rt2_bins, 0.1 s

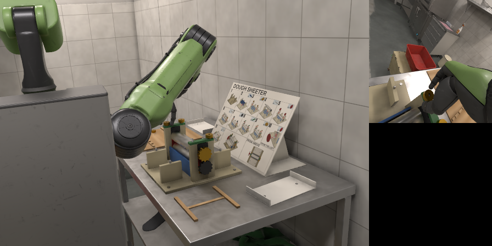R 545 -386 170, 0 0 -100, 69 72 0, 20, tips 15 22 124, 15 71 126, 7 43 74, -10 40 66. Base. Camera -683 -71 533, 91 -29 -28, -32 -95 -6

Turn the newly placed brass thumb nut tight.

0 127 128 128 124 123 139 202 128 128 128 128 128 128 128 128 128 128 128 128 128 128 128
